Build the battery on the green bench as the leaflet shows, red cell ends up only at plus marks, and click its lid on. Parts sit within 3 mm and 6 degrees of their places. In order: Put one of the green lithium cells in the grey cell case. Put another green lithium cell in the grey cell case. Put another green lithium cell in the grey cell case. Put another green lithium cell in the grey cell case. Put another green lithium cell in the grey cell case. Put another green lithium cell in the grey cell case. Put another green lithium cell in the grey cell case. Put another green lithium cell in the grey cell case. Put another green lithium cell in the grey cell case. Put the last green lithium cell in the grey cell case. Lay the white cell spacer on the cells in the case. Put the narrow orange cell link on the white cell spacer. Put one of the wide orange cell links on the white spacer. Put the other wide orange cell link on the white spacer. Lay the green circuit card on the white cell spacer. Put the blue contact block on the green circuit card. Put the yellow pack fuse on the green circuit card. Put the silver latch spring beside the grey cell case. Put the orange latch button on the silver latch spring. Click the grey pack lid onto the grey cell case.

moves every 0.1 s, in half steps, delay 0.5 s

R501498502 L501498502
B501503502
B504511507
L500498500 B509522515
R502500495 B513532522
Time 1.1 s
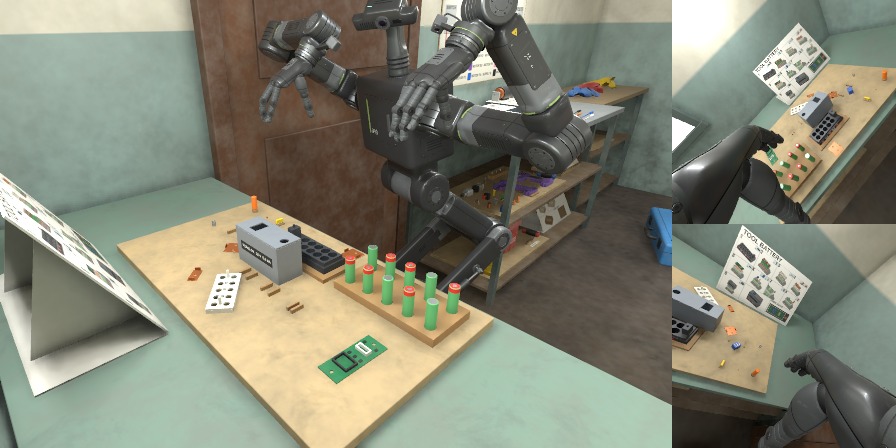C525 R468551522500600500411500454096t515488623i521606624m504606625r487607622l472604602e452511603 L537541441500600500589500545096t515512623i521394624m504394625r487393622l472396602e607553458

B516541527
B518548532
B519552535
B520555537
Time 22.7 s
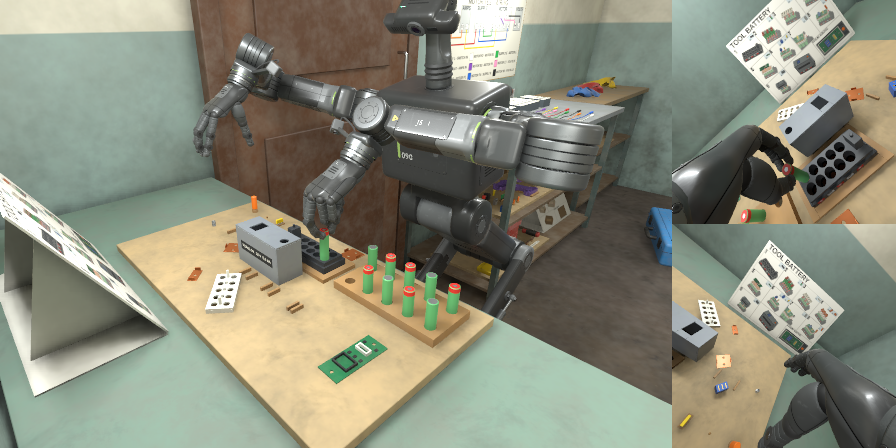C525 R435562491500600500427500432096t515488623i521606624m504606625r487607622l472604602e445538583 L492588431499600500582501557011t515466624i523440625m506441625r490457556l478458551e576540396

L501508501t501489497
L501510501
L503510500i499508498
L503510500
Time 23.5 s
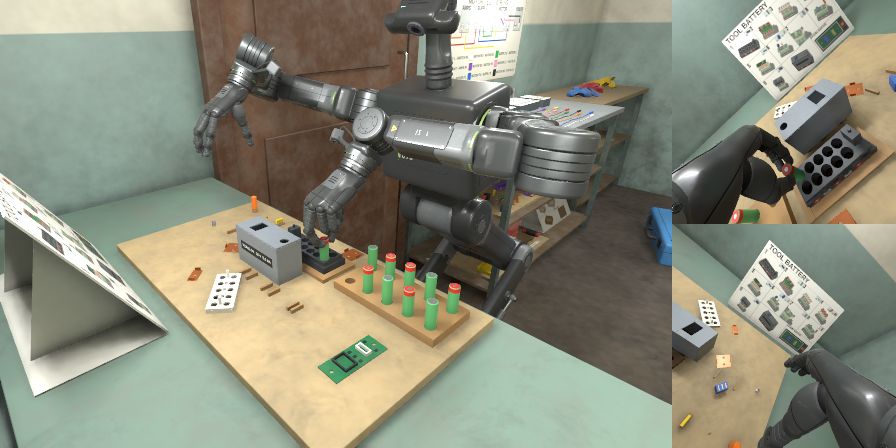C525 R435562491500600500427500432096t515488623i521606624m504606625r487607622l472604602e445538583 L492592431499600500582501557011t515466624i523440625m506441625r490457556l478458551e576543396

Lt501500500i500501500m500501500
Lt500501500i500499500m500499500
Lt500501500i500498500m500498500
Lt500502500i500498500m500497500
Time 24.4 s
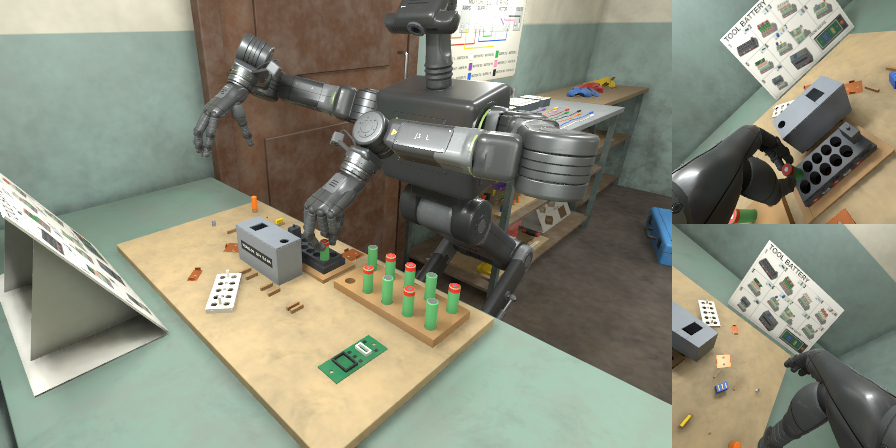C525 R435563491500600500427500432096t515488623i521606624m504606625r487607622l472604602e445538583 L492593431499600500582501557015t515468624i524438626m506439625r490457556l478458551e576544395

L504482499r500501506l500501504
L507456498r500500504
L527448495500506500500t500505500i500496500m500495501r500500504l500500502e531472497
L556464490500520500500r500500502e573484487
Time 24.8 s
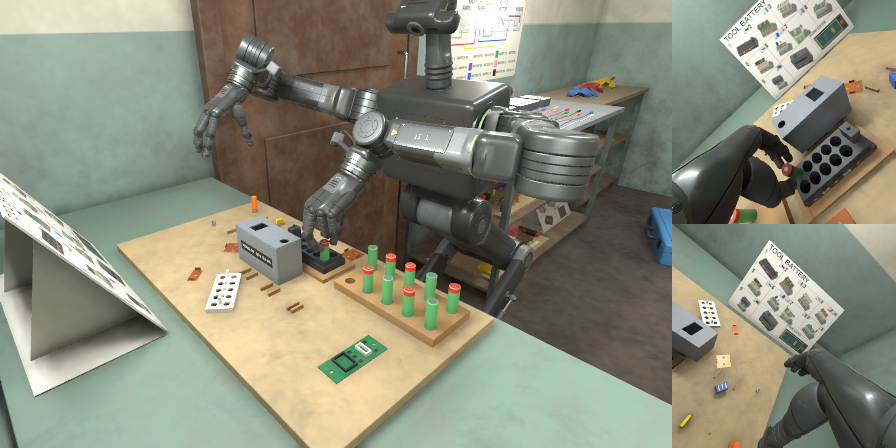C525 R435562491500600500427500432096t515488623i521606624m504606625r487607622l472604602e445538583 L492593431499600500582501557021t515471624i524435626m506436625r490458558l478459552e576544395

L583486486500530500500m500496500r500500502l501500502
L594498483499534499500
L585510484500530497500r500500501
L563520489500524497500l500501501
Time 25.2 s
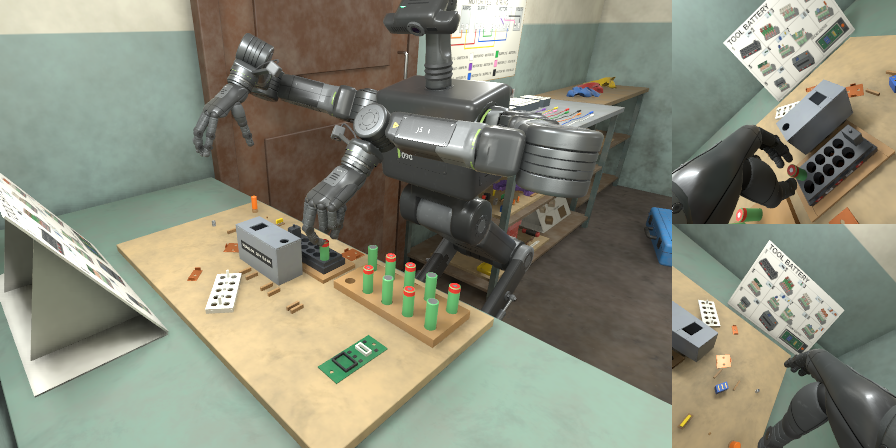C525 R435563491500600500427500432096t515488623i521606624m504606625r487607622l472604602e445538583 L494587431498600500583501556023t515472624i524434626m506434625r490459564l478460557e579540395

L537530494501514499500
L517540497500506500500
L506536500500502500500
Ll501500500
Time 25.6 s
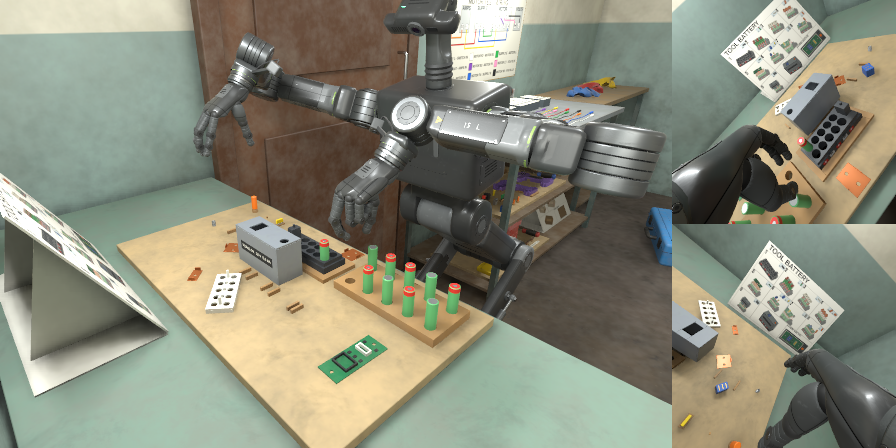C525 R435562491500600500427500432096t515488623i521606624m504606625r487607622l472604602e445538583 L509586428499600499592501540030t514476624i524431626m506431625r490459565l478460558e595542393

hold
hold
Lt501497500i500504500m500502500
Lt501495500i500507500m500505500
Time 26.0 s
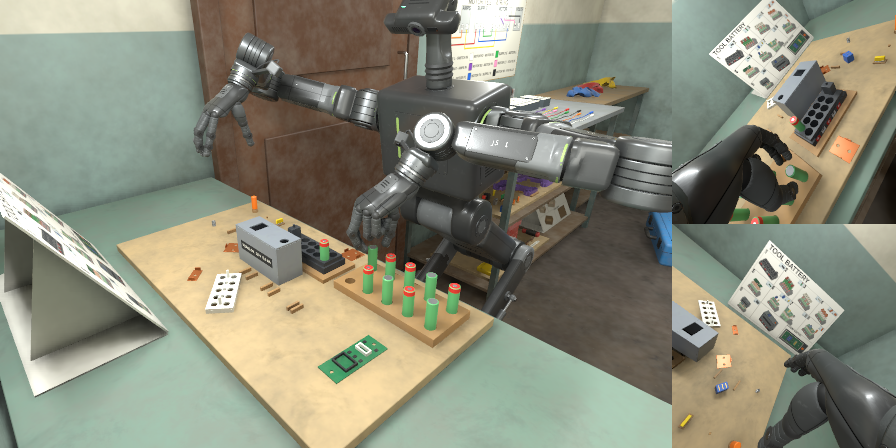C525 R435562491500600500427500432096t515488623i521606624m504606625r487607622l472604602e445538583 L516594427500600500595500531030t514476624i524431626m506430625r490460566l478461559e607548393

Lt500495500
Lt500495500i500507499m500505500
Lt500496500i500507499m500505500
Lt500496500m500505500
Lt500501500i500501500m500505500
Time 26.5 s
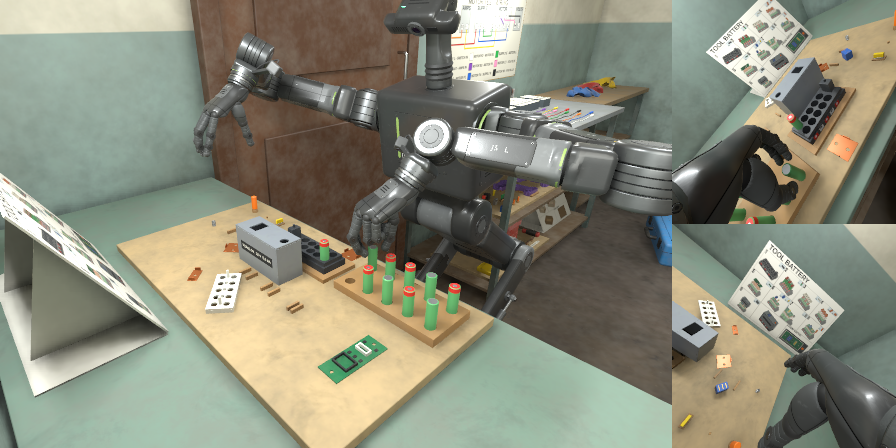C525 R435562491500600500427500432096t515488623i521606624m504606625r487607622l472604602e445538583 L516594427500600500595500531025t515474624i524434626m506432625r490460566l479461559e607548393

Li499499500m500505500
Lm500505500
Lt500499500m500505500
Lt500495499i500502499m500501499
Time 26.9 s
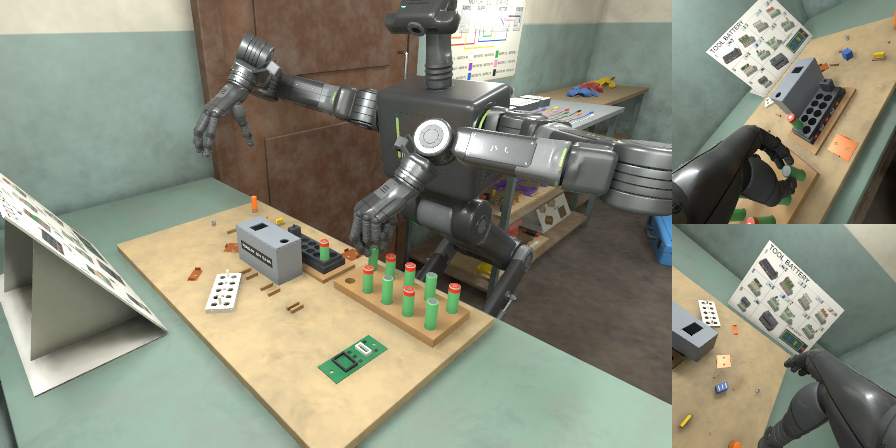C525 R435562491500600500427500432096t515488623i521606624m504606625r487607622l472604602e445538583 L516594427500600500595500531015t515469625i524441625m506438625r490460566l479461559e607548393

Lt501491498i500504499m500501499r500500497l500499498
Lt500493498i500503499m500500498l500500497
Lt500493498m500502498r500500497
L501494501t500493498i499504499m500503498r500500497l501500498
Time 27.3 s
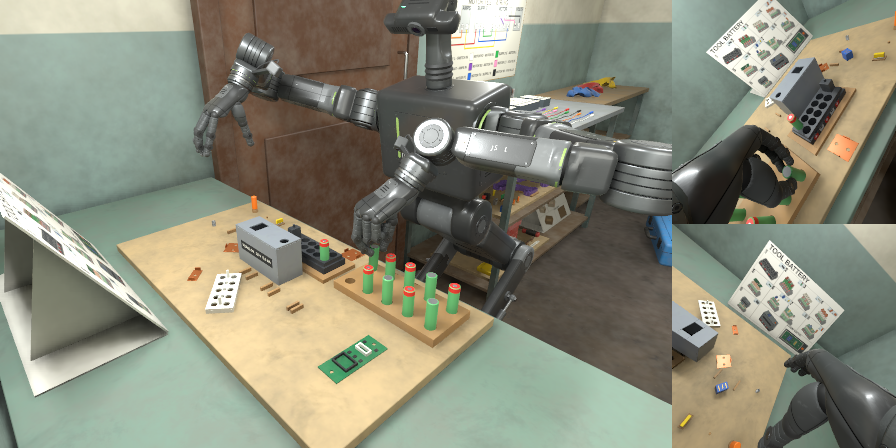C525 R435562491500600500427500432096t515488623i521606624m504606625r487607622l472604602e445538583 L516594427500600500595500531014t515471625i523441625m506444626r490460566l479461559e607548393

L501468501r500500497l501499498
L494440503i499505499l501499498e489468503
L466430512r500500497l500500498e458456501
L438434521t501493498m500503499l500500498
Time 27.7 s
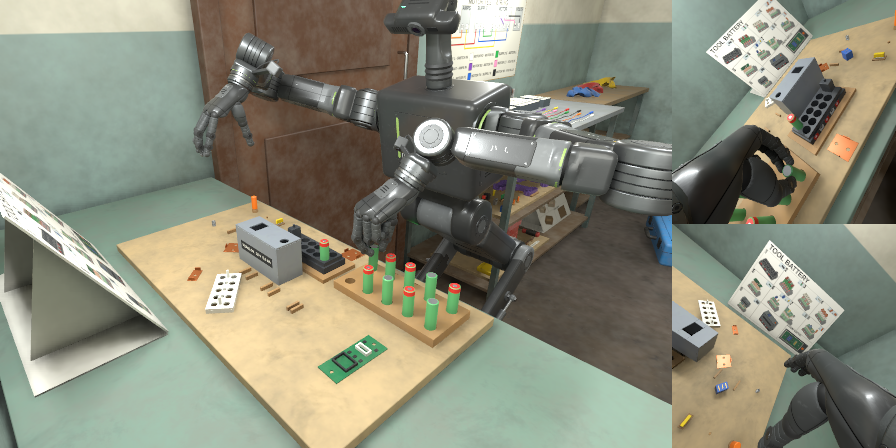C525 R435562491500600500427500432096t515488623i521606624m504606625r487607622l472604602e445538583 L516594427500600500595500531012t515468624i524441625m506443625r490460563l479461557e607548393

L419446530
L412452531r500499498l500499498
L413458533
L423470528
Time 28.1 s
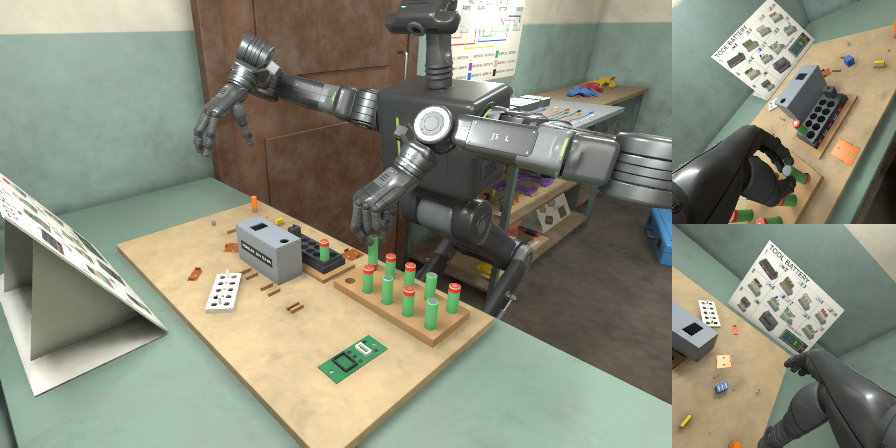C525 R435562491500600500427500432096t515488623i521606624m504606625r487607622l472604602e445538583 L513585427499600500595501531011t515468624i524441626m506443624r490460560l479460554e604543393

L451504519r500499499l500499499
L479538507i499505498e475516503
L496554501t502492498i499506498r499499499e496520496
L503550500t502493498i499505498r499499499
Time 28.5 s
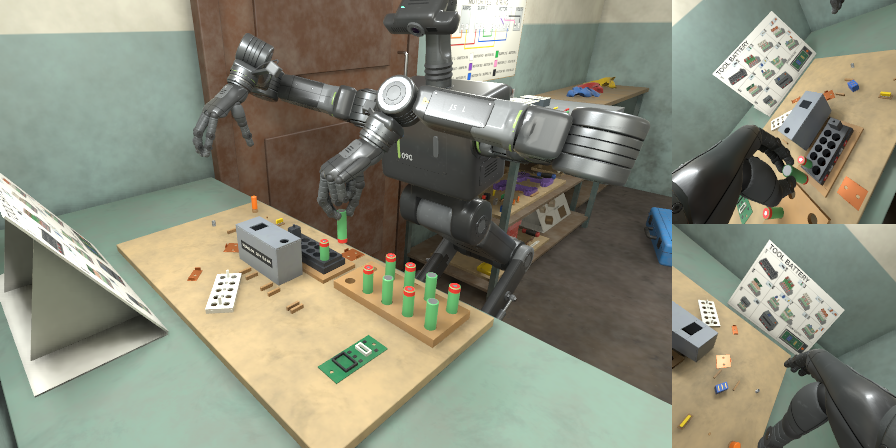C525 R435563491500600500427500432096t515488623i521606624m504606625r487607622l472604602e445538583 L496576433500600500595500531011t515468624i524441626m506443625r490459558l478459552e584536395

L503532500
L503512500
hold
hold
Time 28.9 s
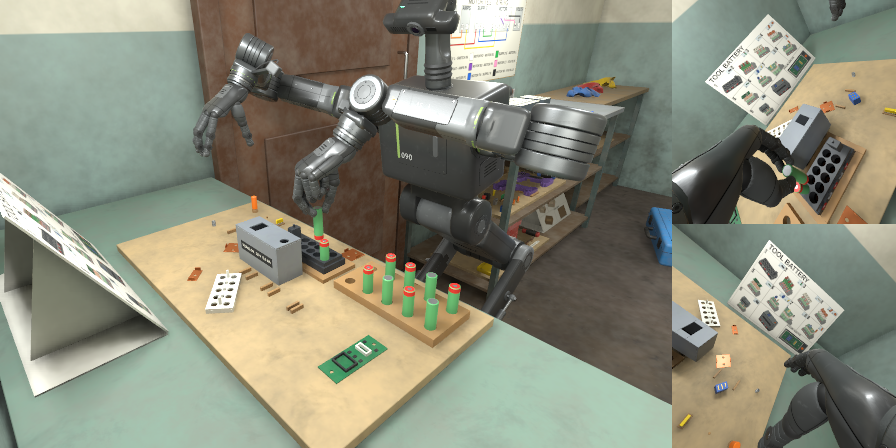C525 R435562491500600500427500432096t515488623i521606624m504606625r487607622l472604602e445538583 L489579436500600500595500531011t515468624i524442625m506443625r490458557l478458551e577536397

hold
hold
hold
hold
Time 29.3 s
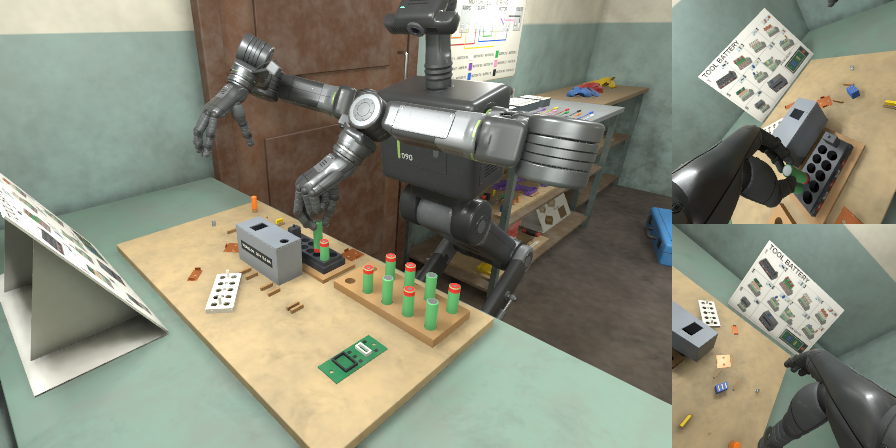C525 R435562491500600500427500432096t515488623i521606624m504606625r487607622l472604602e445538583 L489585436500600500595500531011t516468624i524442625m506443625r490458556l478458551e576539396

L501498499501500501500
L501498493506500503500
L500502492507500504500
L500506494
L501508499
L503508500
L504508501
L503510500
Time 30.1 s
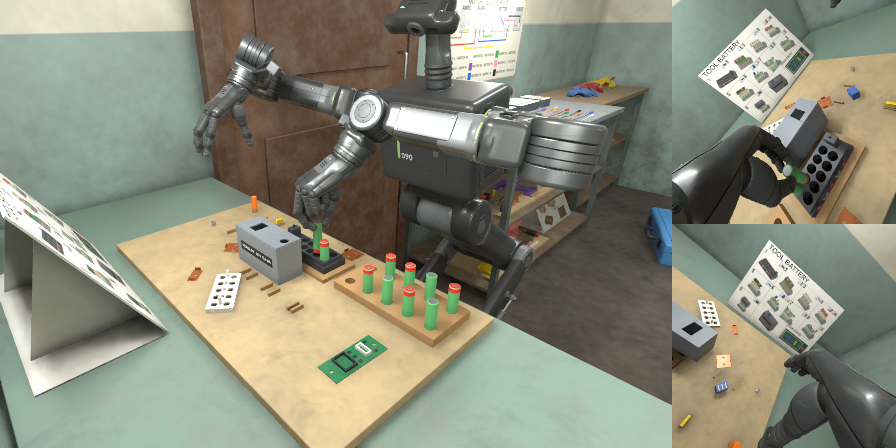C525 R435562491500600500427500432096t515488623i521606624m504606625r487607622l472604602e445538583 L488585435498600503595501531011t516468624i524442625m506443625r490458556l478458551e578541395

L503510500t500493498m500502499
L503510500
L503508500
L503508500
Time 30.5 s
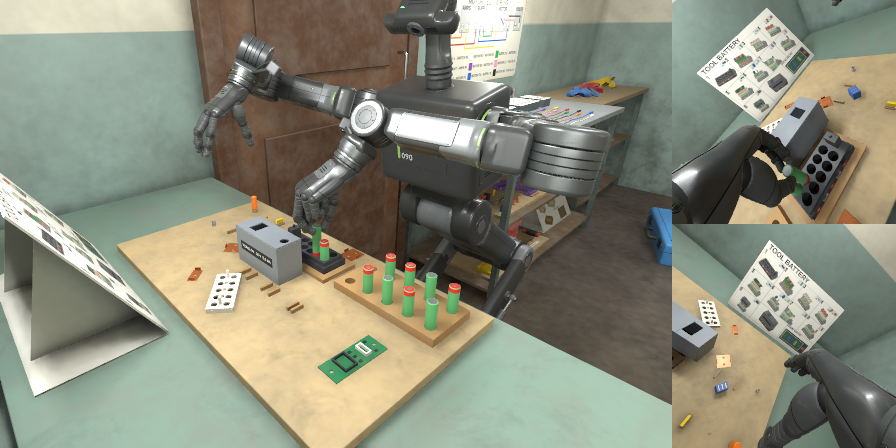C525 R435562491500600500427500432096t515488623i521606624m504606625r487607622l472604602e445538583 L488587435498600503595501531011t516468624i524442625m506443625r490458556l478458551e578542395

L503508500
L501510501
L501510501
L503510500
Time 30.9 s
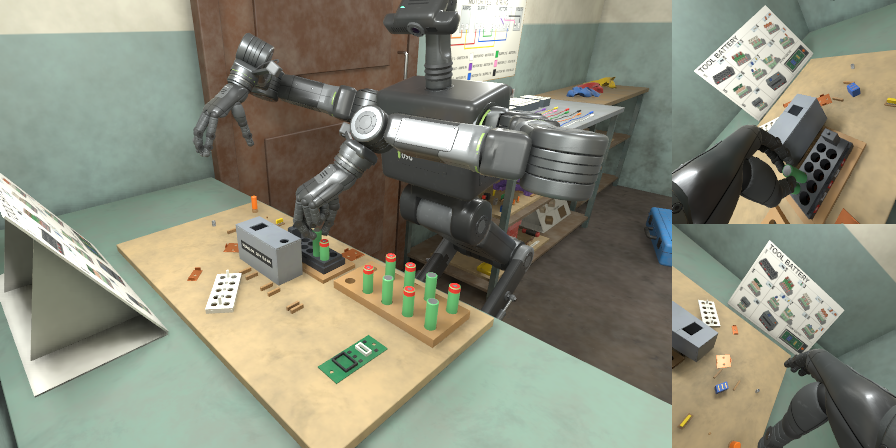C525 R435562491500600500427500432096t515488623i521606624m504606625r487607622l472604602e445538583 L488590435498600503595501531011t515468624i524442625m506443625r490458556l478458551e578543395

L503506500
hold
Lt502493499i498505498m500502500
hold
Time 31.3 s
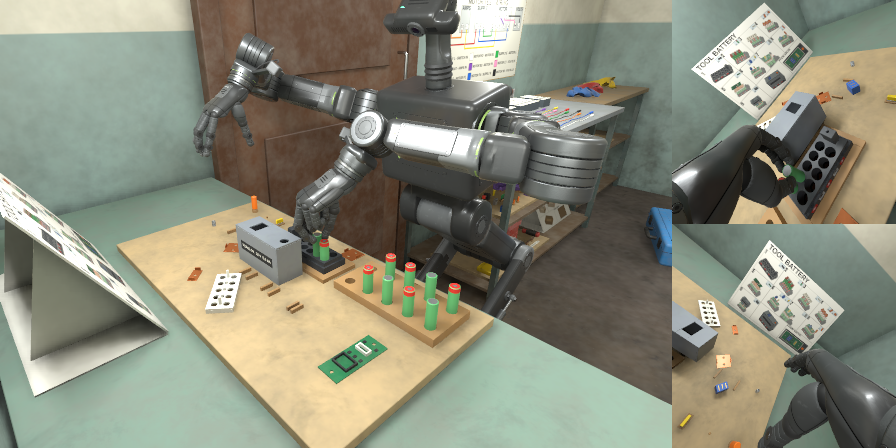C525 R435562491500600500427500432096t515488623i521606624m504606625r487607622l472604602e445538583 L488592435498600503595501531011t515468624i524442625m506443625r490458556l478458551e578544395

hold
Lt501497499i500503499m500501499
Lt499500500i501500500m500500499
Lt499501500i501499500m500499500
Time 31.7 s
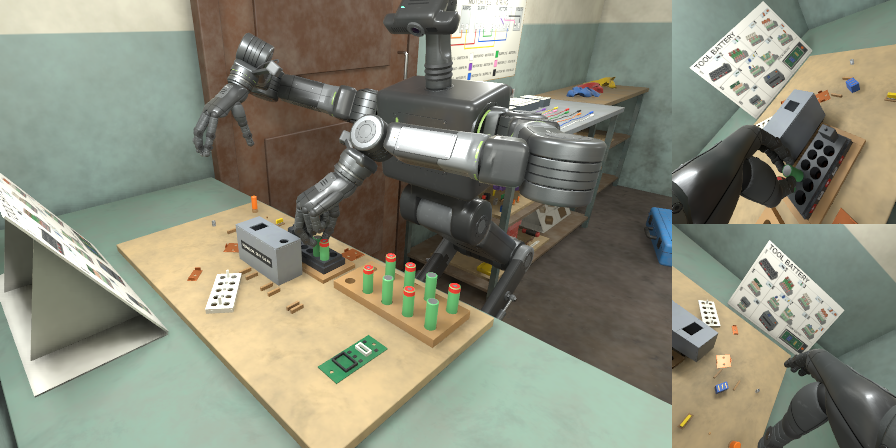C525 R435562491500600500427500432096t515488623i521606624m504606625r487607622l472604602e445538583 L488593435498600503595501531011t515468624i524442625m507443625r490458556l478458551e578545395

Lt500501500i500498500m500498500
Lt500502499i500498500m500497500
Lt500503499i500497500m500496500
Lt500502500i500498500
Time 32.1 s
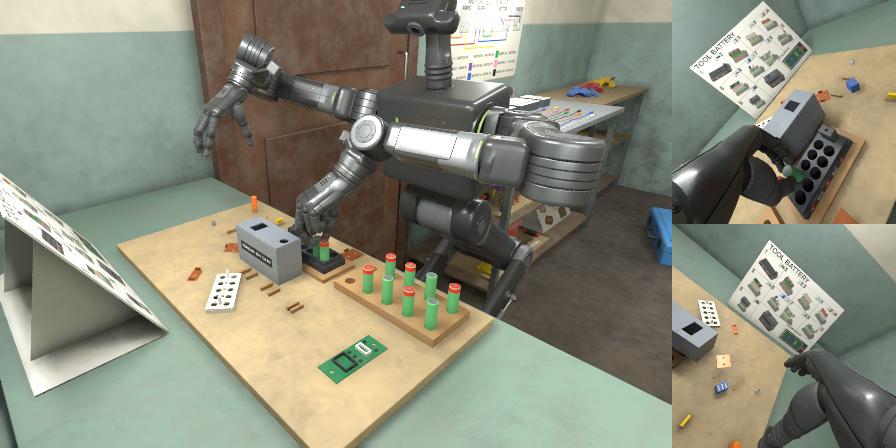C525 R435562491500600500427500432096t515488623i521606624m504606625r487607622l472604602e445538583 L488593435498600503595501531013t515469624i524441625m507443625r490458556l478458551e578545395

Lt500500501
L504482499t500503500i500494500m500492500r500501502l500501501
L508454497t500503500i500494500m500490500r501503503l501503503
L528446488m500493500r500501506l500501504
L562464473499500499500r500501504l500501503e568482490
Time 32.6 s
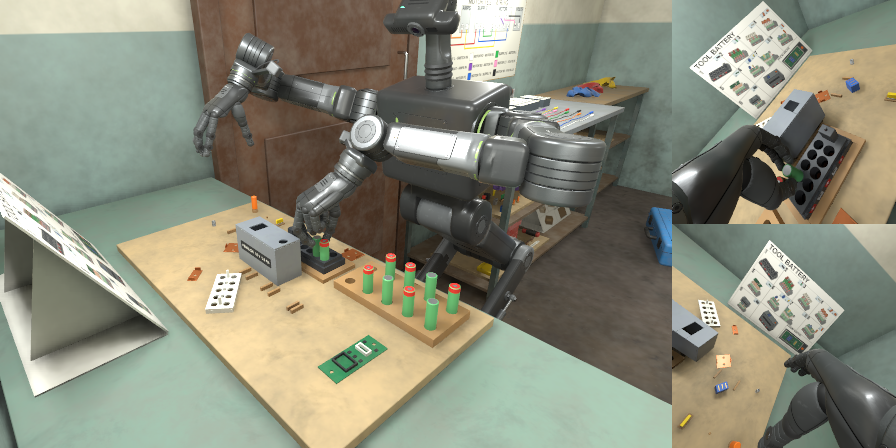C525 R435562491500600500427500432096t515488623i521606624m504606625r487607622l472604602e445538583 L488593435498600503595501531019t515472624i524438625m507439625r490458556l478458551e578545395

L588486460497500497500r500500503l500499504e595494488
L600498454r500500502l501501504e610504492
L600504457499500499500r500500502l501501504
L597504457497500497500i500499500r500500502
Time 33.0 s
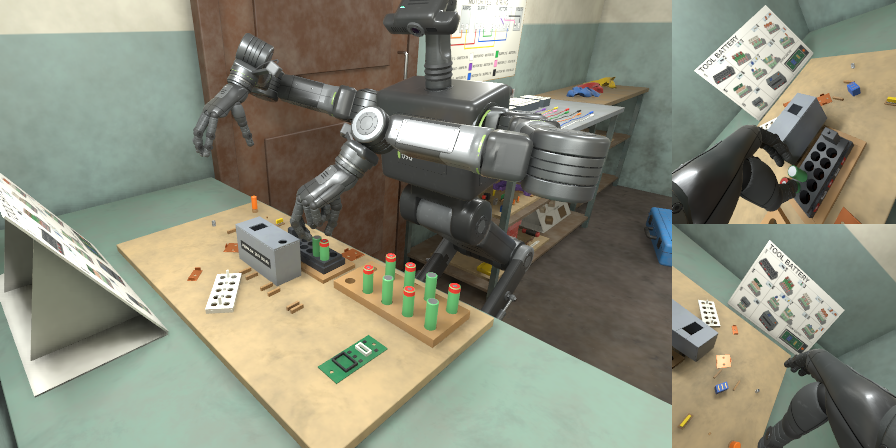C525 R435562491500600500427500432096t515488623i521606624m504606625r487607622l472604602e445538583 L490587434498600503595501531029t515475624i524432625m507430625r490460559l478461554e581542394

L587510462r500500502
L569516469r500500502
L546528481499500499500
L522540491
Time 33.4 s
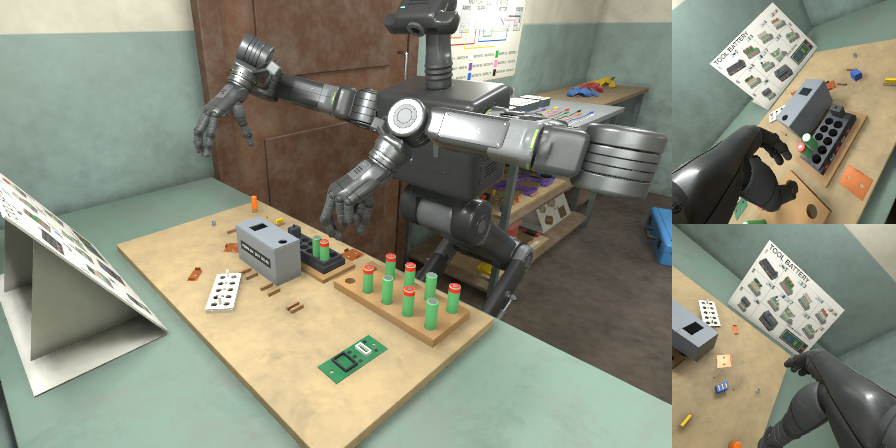C525 R435562491500600500427500432096t515488623i521606624m504606625r487607622l472604602e445538583 L506585426499600502595501531030t515475624i524431625m507430625r490460563l478461558e596542393

L507536498
L500518503
L500504503
hold
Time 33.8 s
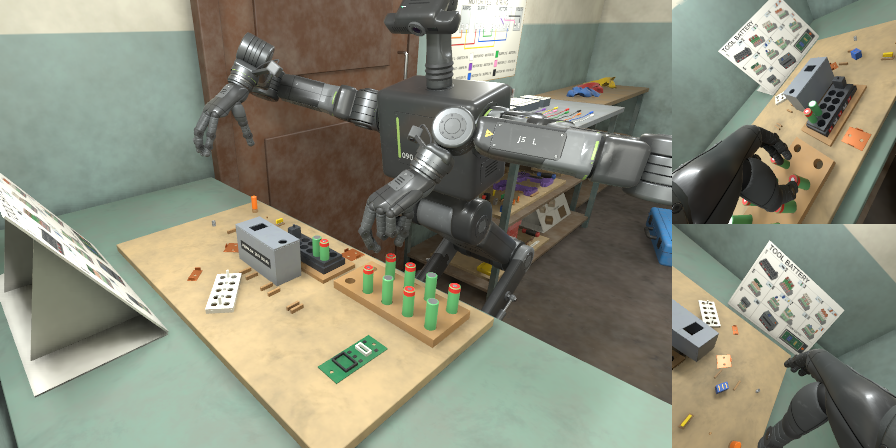C525 R435562491500600500427500432096t515488623i521606624m504606625r487607622l472604602e445538583 L523589419499600500595500531030t515475624i524431625m507430625r490460566l479461559e619547395

hold
Lt500498500i500502500m500502500
Lt500496500i500505500m500504500
Lt500496500
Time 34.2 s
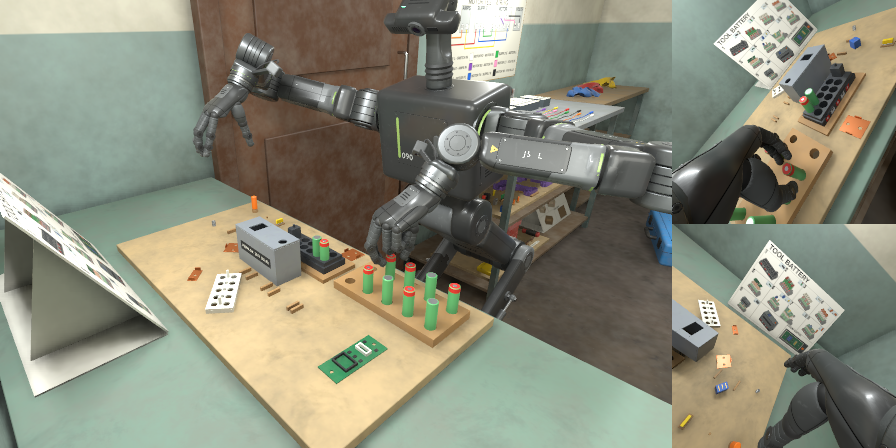C525 R435562491500600500427500432096t515488623i521606624m504606625r487607622l472604602e445538583 L523594418500600500595500531030t515475624i524431625m507430625r490460566l479461559e620549396

Lt500496500i500505500m500504500
Lt500496500i500505500m500504500
Li500505500m500504500
Lt500497500i499505500m500504500
Lt500496500i499505500m500504500
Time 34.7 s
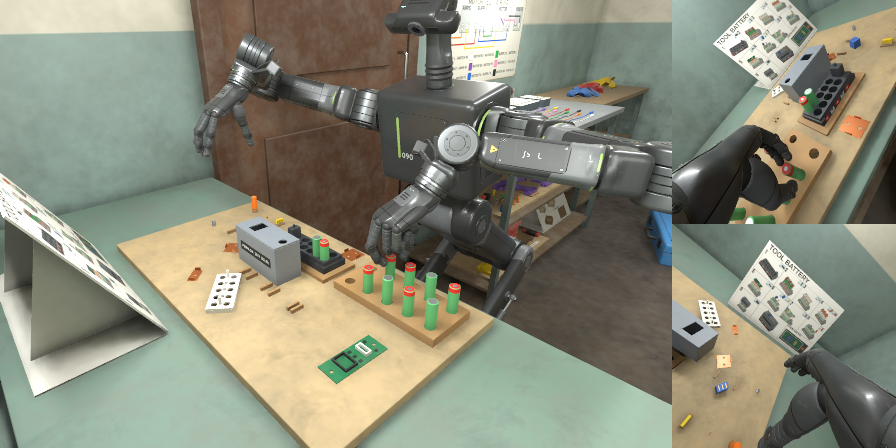C525 R435562491500600500427500432096t515488623i521606624m504606625r487607622l472604602e445538583 L523594418500600500595500531025t515473624i524434625m507433625r490460566l479461559e620549396

Lt500501500i500501500m500504500
Lm500504501
Lt501499499i500502499m500499500
Lt501492498i499504499m500500499
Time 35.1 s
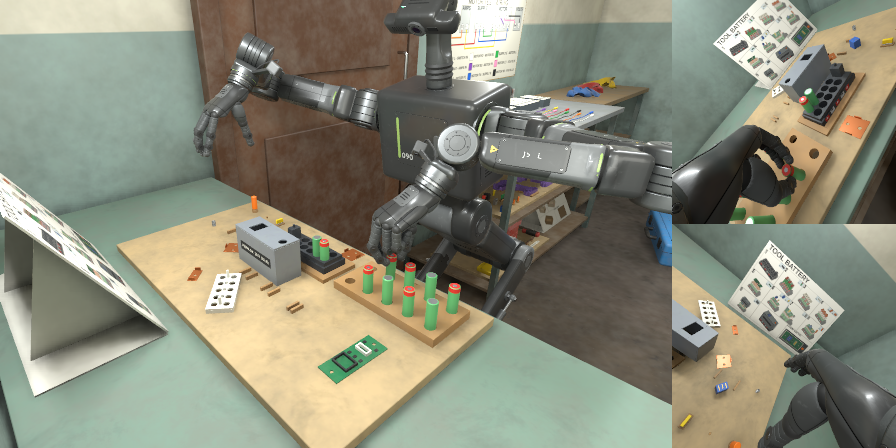C525 R435562491500600500427500432096t515488623i521606624m504606625r487607622l472604602e445538583 L523594418500600500595500531015t515469624i524440626m507438625r490460566l479461559e620549396

Lt501489497i499505498m500501498r500500497l500500498
Lt500492499i499504499l501500497
Lt501493499i499506499m499503499r500500497
Lt501493499r500500497l501499497
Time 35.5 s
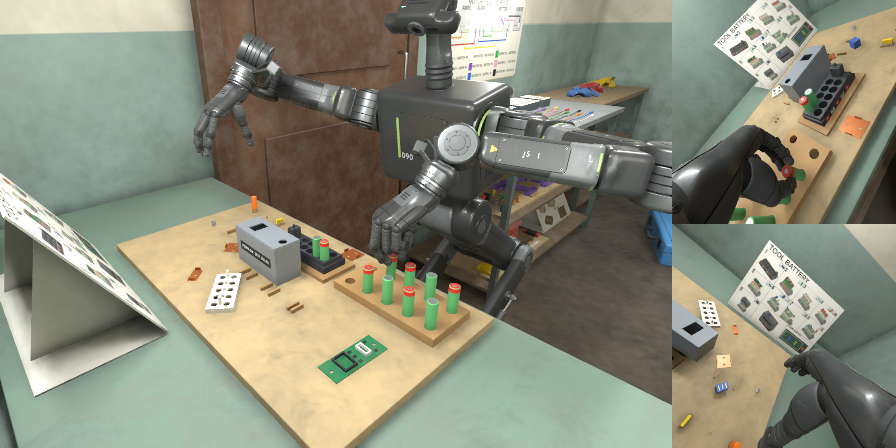C525 R435562491500600500427500432096t515488623i521606624m504606625r487607622l472604602e445538583 L523594418500600500595500531014t515470624i524441626m507441626r490460566l479461559e620549396

L501492501t501492498i499506498m500504499r500500497
L500466500m500503499l500500498
L493436504r500499497l500500498
L468424519t501491497i499506498l500500498e453462491
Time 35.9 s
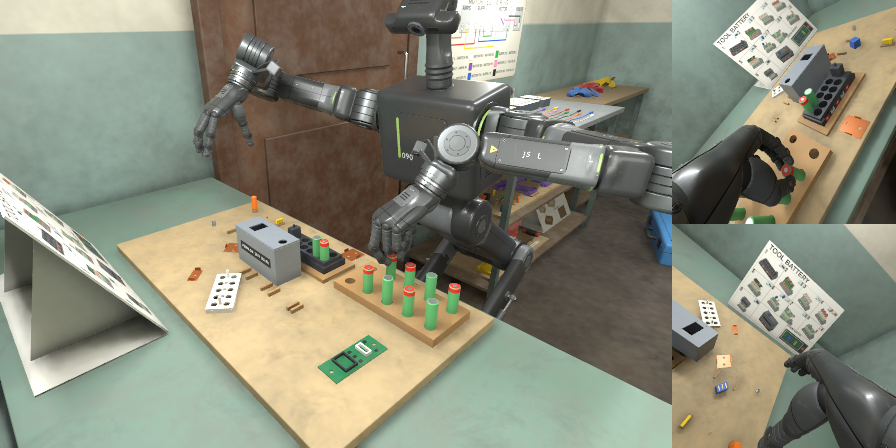C525 R435562491500600500427500432096t515488623i521606624m504606625r487607622l472604602e445538583 L523594418500600500595500531012t514467624i524441626m507440625r490460563l479461557e620549396

L441432535r500499497l500499498e418454487
L417448548l500499498e388452489
L408464553r500499498
L405474556t501491498i498507498m500503499l500499499
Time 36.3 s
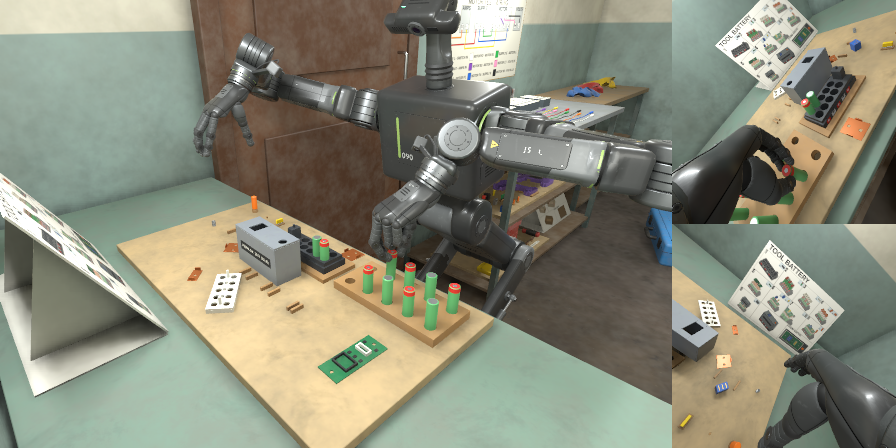C525 R435562491500600500427500432096t515488623i521606624m504606625r487607622l472604602e445538583 L523588418500600500595500531011t514467624i524441626m506441625r490460560l479461554e619547395

L406474554r499499499l500499499
L409474554t502490498r499498499e389468523
L416482550t502490497
L441510535t502489496m500504498
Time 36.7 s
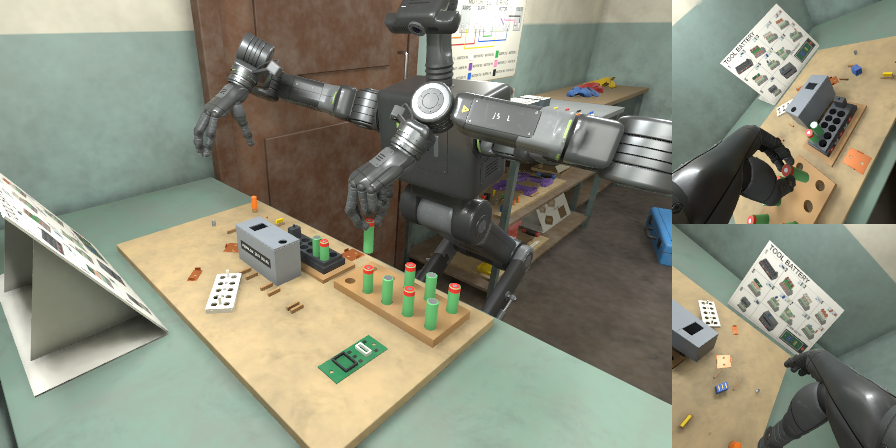C525 R435563491500600500427500432096t515488623i521606624m504606625r487607622l472604602e445538583 L508578427500600500595500531011t514467624i525441626m506441625r490459557l478460552e599538394

L472542518
L493558504i498508497
L503554500t501489497
L503534500
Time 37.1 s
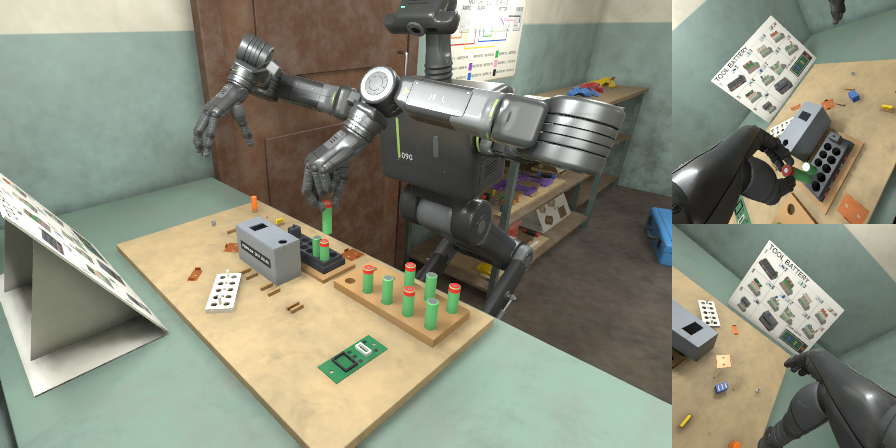C525 R435562491500600500427500432096t515488623i521606624m504606625r487607622l472604602e445538583 L489573437501600500595500531011t514467624i524441626m506441625r490457556l478459551e576532398

hold
hold
hold
hold
